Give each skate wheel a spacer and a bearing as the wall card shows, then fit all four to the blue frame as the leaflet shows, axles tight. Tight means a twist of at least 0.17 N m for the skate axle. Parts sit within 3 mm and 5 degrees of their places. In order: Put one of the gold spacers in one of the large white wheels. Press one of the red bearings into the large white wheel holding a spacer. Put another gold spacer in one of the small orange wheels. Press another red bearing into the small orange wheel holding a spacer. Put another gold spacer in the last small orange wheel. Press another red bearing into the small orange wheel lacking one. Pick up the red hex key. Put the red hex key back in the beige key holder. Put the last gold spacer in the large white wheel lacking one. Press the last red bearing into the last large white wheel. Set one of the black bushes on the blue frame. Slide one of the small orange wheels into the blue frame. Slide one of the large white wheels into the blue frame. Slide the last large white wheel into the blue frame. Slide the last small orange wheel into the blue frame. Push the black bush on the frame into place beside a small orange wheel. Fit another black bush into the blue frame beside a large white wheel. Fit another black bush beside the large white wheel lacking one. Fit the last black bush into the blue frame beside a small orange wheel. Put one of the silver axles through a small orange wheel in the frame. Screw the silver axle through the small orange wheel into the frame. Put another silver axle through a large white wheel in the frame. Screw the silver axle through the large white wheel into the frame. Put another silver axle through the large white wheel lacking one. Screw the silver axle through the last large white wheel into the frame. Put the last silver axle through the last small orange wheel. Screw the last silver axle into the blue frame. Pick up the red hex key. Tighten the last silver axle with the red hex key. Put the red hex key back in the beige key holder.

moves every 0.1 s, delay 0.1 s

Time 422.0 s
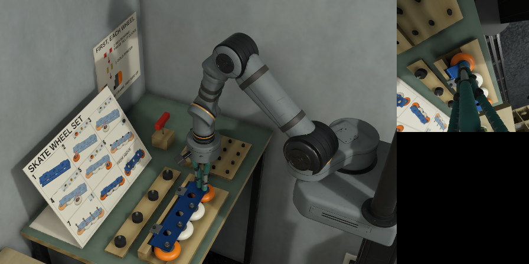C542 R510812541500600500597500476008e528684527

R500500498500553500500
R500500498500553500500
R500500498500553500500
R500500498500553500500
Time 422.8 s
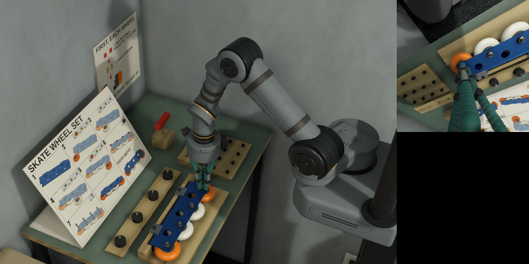C542 R510812541500600500475500403008e531686524

hold
hold
R500500499500499500513
hold
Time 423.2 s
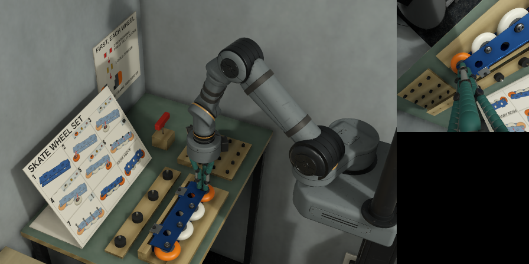C542 R510812541500600500465500406008e531686524

hold
hold
hold
hold
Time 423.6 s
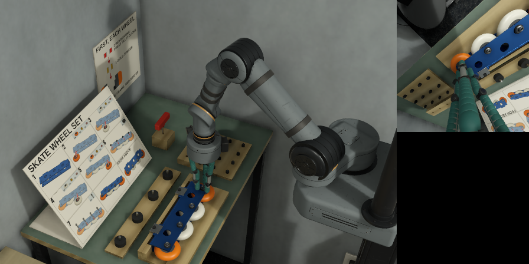C542 R510812541500600500466500406021e531686524

R499499500500500500531
R499490501
R498481505500499500500
R491479518500496500500
